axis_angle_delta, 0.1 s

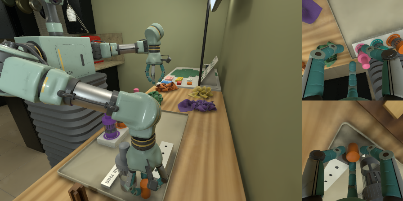R 615 -285 49, 0 0 -100, -100 -9 0, 38, tips 0 -27 146, 23 14 146, -24 13 147. L 472 183 229, 0 0 -100, 21 -98 0, 45, tips 0 31 147, 26 -16 147, -26 -15 146. Base. Camera 739 -537 431, -35 85 -39, 93 37 -2

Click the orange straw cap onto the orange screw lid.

right position: 0.0 0.0 -0.4; rotation: -0.09 -0.97 0.22 0.1; gripper: 3.9; thumb: 0.0 0.0 0.0; index: 0.0 0.0 0.0; middle: 0.0 0.0 0.0
left position: 0.0 0.0 0.0; gripper: 4.5; index: 0.0 0.0 0.0; middle: 0.0 0.0 0.0
base: 0.0 0.0 0.0
